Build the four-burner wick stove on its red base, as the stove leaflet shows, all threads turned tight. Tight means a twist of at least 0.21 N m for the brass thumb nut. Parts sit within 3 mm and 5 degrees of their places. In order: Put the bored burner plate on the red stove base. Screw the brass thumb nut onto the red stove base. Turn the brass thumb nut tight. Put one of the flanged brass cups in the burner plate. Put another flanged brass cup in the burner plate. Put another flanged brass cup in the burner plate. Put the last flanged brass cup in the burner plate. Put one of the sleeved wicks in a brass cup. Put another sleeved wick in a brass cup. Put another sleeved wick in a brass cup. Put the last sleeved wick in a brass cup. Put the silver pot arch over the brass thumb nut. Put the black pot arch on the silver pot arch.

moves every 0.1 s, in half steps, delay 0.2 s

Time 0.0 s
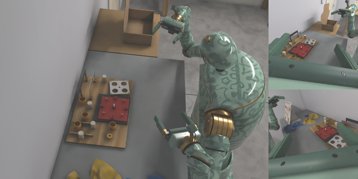C548 R547737545446511417416501554110e602798594 L543724416464511593592522533110e579788353

hold
R502492500e521486512 L502492500
R504476498e552456527 L504478498e504480500
R506462499e565434531 L506464499500500502500e508464499
R504460498500500502500e562428524 L506460501e510460499
R500468500e550438519 L500468500e510464499
R496484502500500498500e537456516 L494484499500500498500e506480499
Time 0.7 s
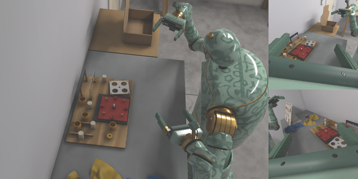C548 R548731545446511417416500554110e611790599 L544719416464511593592523533110e580783353

R496498502e521480510
Re508496505
hold
L502498500
hold
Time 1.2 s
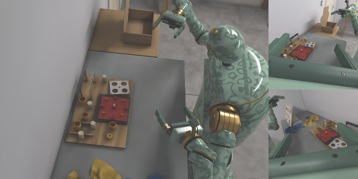C548 R547729545446512417416501555110e619780603 L543716416464511593592522533110e581779353

L495502512500502500500
L487506529500504498500
L477512554498508496500
L468518577499510494500
L461522593499512494500
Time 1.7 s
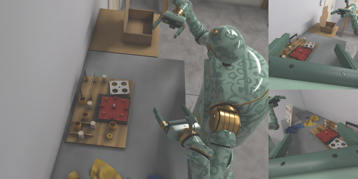C548 R547729545446512417416501555110e619780603 L541717420466512593593521531110e580778353

L458524596501514494500
L458524596501514492500
L458524594499512492500e439452506
L458524594499512492500e418478534
L458524596501514494500
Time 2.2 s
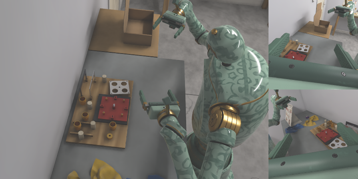C548 R547729545446512417416501555110e619780603 L529723446479515597597514519110e572767350

L458528594501512494500
L460534595499512492500
L463542593493510493500
L465550591486508495500
L465558587478502496500
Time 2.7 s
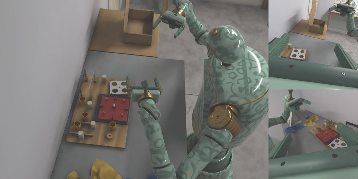C548 R547729545446512417416501555110e619780603 L517732471493518598600507506110e549767365

L466564583470498495500
L466570577466496497500
L468574575464494498500
L471578573462494498500
L473580572462494496500
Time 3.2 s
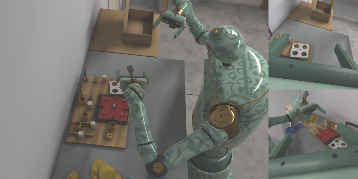C548 R547729545446512417416501555110e619780603 L507750494496541591600503503110e534764384

L473582570464494496500
L473580568464494498500
L474582564464496498500
L476580556464496498500
L484578541470496499500
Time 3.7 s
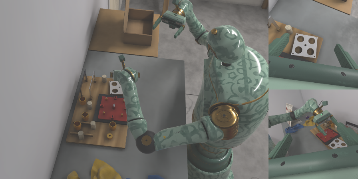C548 R547729545446512417416501555110e619780603 L499772513495569572600501507110e525757406

L492568523478496500500
L497544508488496499500
L498516500
hold
hold
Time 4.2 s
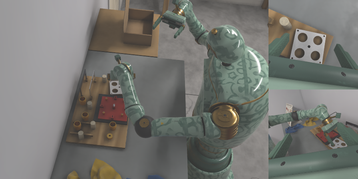C548 R547729545446512417416501555110e619780603 L495789520495582557600500509110e523754423

L502500500
hold
hold
L502498500
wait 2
L498520498492500501500
L494540495484498500500
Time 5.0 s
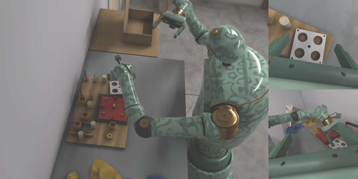C548 R547729545446512417416501555110e619780603 L495789520495582557600500509110e523754423

L494552497
L498554498496500502500
L500546498e508532503
L502532498
L502516500
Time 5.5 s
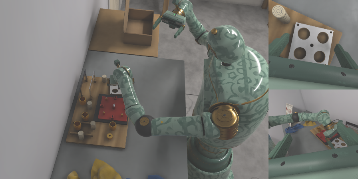C548 R547729545446512417416501555110e619780603 L494801520494586550600501510110e524757425

L500506500
hold
hold
L502498498500500500460
L502498498500500500460
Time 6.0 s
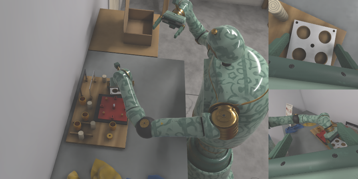C548 R547729545446512417416501555110e619780603 L494804520494586550600501510110e525760426

L500500500500500500460
L500500500500500500490
L500498500500500500490
L500498500500500500490
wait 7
L500496498
hold
hold
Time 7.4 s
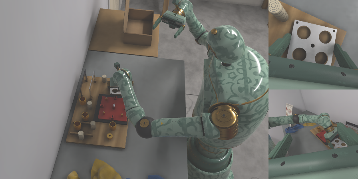C548 R547729545446512417416501555110e619780603 L494804520494586550599501510103e525760426

hold
L502476500
L502450496502502500500
L500430484502506500500
L495426467502510498500
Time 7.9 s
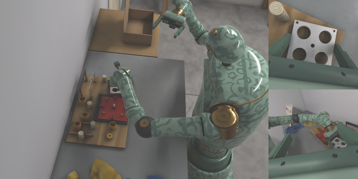C548 R547729545446512417416501555110e619780603 L494801520494586550600501510103e525759426

L490444443504512498500
L486472418504512498500
L485490406504512498500
L483498404504512498500
L485502408502512498500
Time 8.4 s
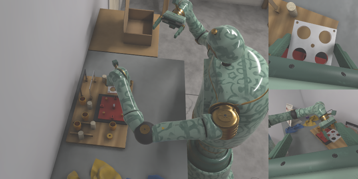C548 R547729545446512417416501554110e619780603 L492787505499584554600501500103e523752414

L484504414502510498500
L488512437502508498500
L494520459
L498516480
hold
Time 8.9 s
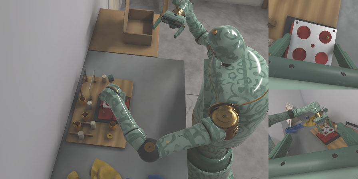C548 R547729545446512417416501555110e619780603 L489789484505583556600500491103e526753395

hold
hold
L500502500
L500504500
L502508500
L502510498
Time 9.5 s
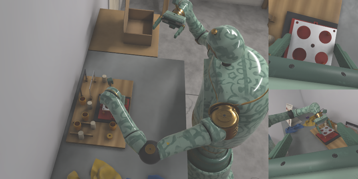C548 R547729545446512417416501555110e619780603 L489791483505583556600500491103e527754393

L502512498
L500512500
L500512500
L502510500
L502506498502500502500
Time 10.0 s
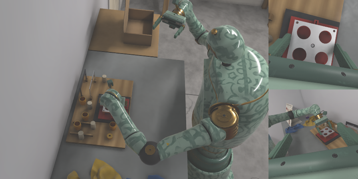C548 R547729545446512417416501555110e619780603 L489795483505583556600500491103e527756393

L500504498
L500502500
hold
hold
hold
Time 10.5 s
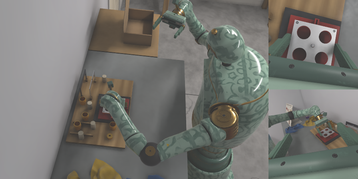C548 R547729545446512417416501555110e619780603 L489796483505582556600500491103e528757393

hold
L502500498500500500510
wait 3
L500496500
L500484500498494498500
L500470498496486496500
L499468490497476494500
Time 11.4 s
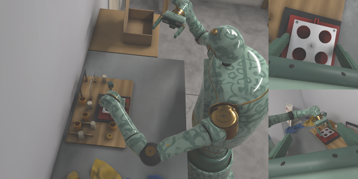C548 R547729545446512417416501555110e619780603 L489796482505582556600500491110e528757393

L496476483497470492496
L496486480495468489500
L496494481495468489496
L496498483495466491500
L498498484495464491496e505504492
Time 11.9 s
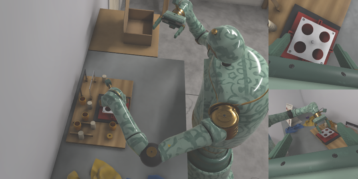C548 R547729545446512417416501555110e619780603 L488790479498584554599493514106e528754390

L498498484495464489500
L498500482495466489495
L496500480495466489500
L496500480495464489496
L496500478493464489500
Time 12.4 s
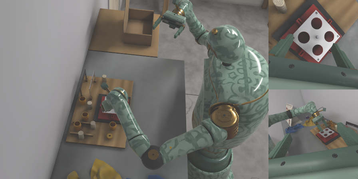C548 R547729545446512417416501555110e619780603 L487790475489587548588486546093e529754388

L498500476493466489496
L498500476495466491500
L496500476495466491496
L496500476495464489500
L497500474493464489495
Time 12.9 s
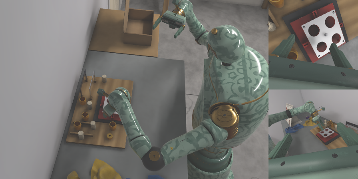C548 R547729545446512417416501555110e619780603 L486790469484591539566481573085e530753386

L499500474493464489500
L498500476495466489496
L498500476495466489500
L499500474495464489496
L498502476495464489500
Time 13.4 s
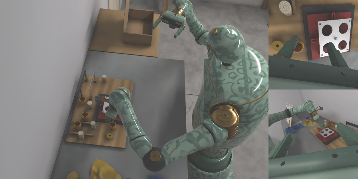C548 R547729545446512417416501555110e619780603 L485790462482594528536480591072e530751384

L498502476493466491495
L498500476493466489500
L499500474495466489496
L501500474495466489500
L500500476493464489496
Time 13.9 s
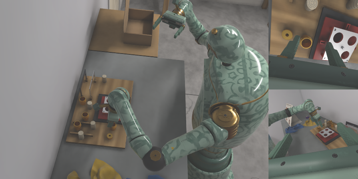C548 R547729545446512417416501555110e619780603 L485791455484597517501483598063e530749384

L500500476493464489500
L498500476495464491496
L501500474495466491500
L501500474495466489495
L500498476495464489500
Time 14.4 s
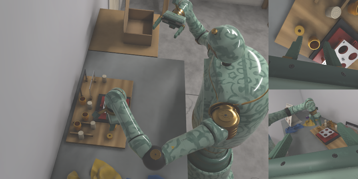C548 R547729545446512417416501555110e619780603 L485791448489599508467489594051e530748384

L500500476493464489496
L500500476493466489500
L500500478495468491500
L501498486497480494500
L502498496498492498500
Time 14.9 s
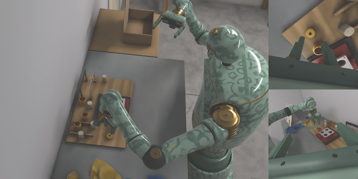C548 R547729545446512417416501555110e619780603 L485791441498600501437498578042e529747384

hold
hold
L502518500
L502538500502500500500
L502548500
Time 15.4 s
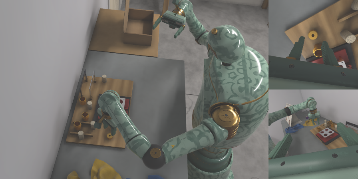C548 R547729545446512417416501555110e619780603 L485791440501600499430501572042e529746384

L502548498
L502540500
L502528500500500500496
L500516500
hold
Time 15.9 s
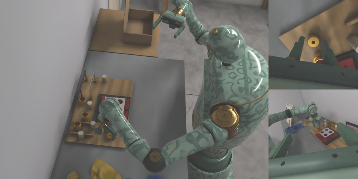C548 R547729545446512417416501555110e619780603 L485803440501600500430500572042e531753384

hold
L502498500500500500462
hold
L500500500
hold
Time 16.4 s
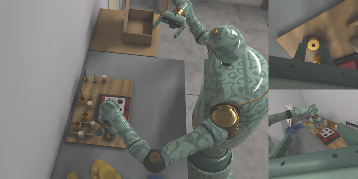C548 R547729545446512417416501555110e619780603 L485805440501600500430501572027e531754384

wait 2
L500470500500492500500
L502440500500482500500
L503424510500474500500
L504428522500470500500
L504448537500466500500
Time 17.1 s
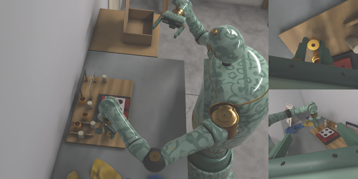C548 R547729545446512417416501555110e619780603 L485799440501600500426500567027e530751384

L505472547500464500500
L506486559500464500500
L507494567500464500500e483496553
L509498573500464500500e485490555
L509498573500466500500e486494557
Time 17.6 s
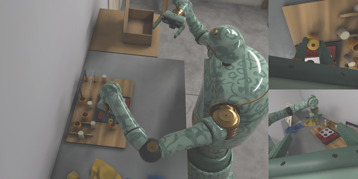C548 R547729545446512417416501555110e619780603 L486787451501600500409501540027e526746393

L509498573502466502500e488498559
L509500571500464502500e492494560
L508500563500464500500e497496554
L507504553502468500500e497504548
L506514543502480500500e498506536
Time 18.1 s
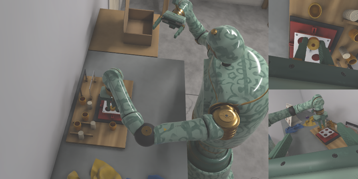C548 R547729545446512417416501555110e619780603 L488787471501600500400501507027e522744409

L505520531500492500500e499502526
L502514516e501500512
hold
L502498500
hold
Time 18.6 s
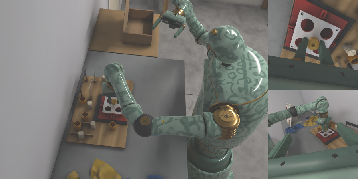C548 R547729545446512417416501555110e619780603 L489791481501600500400501491027e522745418

hold
L502502500
L502506500
L500508500
L500510500
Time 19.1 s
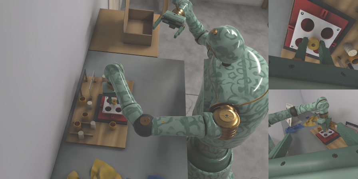C548 R547729545446512417416501555110e619780603 L489791481501600500400501491027e522745418

L502510498
L502508498
hold
hold
L502502500502542498500
L502502500502586498500
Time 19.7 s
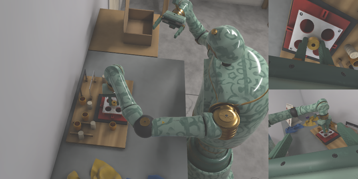C548 R547729545446512417416501555110e619780603 L489794481501600500400501491027e522746418

L502502498500602500500
L502502498500604500500
L500500498500604500500
L500500498500602500500
L500500498500602500500
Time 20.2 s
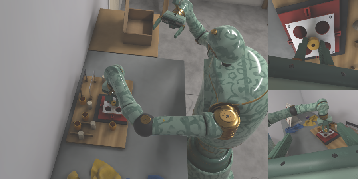C548 R547729545446512417416501555110e619780603 L489794481501600500418501558027e522742417

L500500498500602500500
L500502498500600500500
L500502498500602500500
L498502498500604498500e502492498
L498502498500602498500
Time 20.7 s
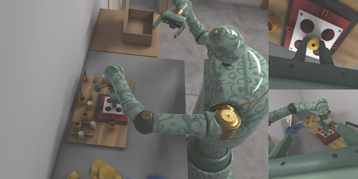C548 R547729545446512417416501555110e619780603 L489794481501600500501500600027e521737417

L498502498502602500500
L498502498502602500500
L498502498500604500500
L498502500500602498500
L498502500500602498500
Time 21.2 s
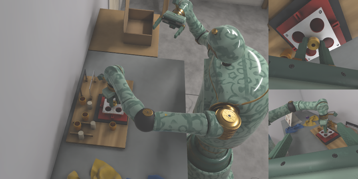C548 R548729545446512417416501555110e619780603 L489794481501600500583499555027e522734417

L498502500502602498500
L498502500502602498500
L500502500502604498500
L500502500500602500500
L500502500500602500500
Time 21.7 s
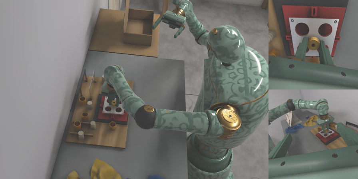C548 R548729545446512417416501555110e619780603 L489794481501600500593499463027e522730418

L500502500500602498500
L500502500500602498500e500502504
L500502500500602500500
L502502500500594500500
L502502500500560500500
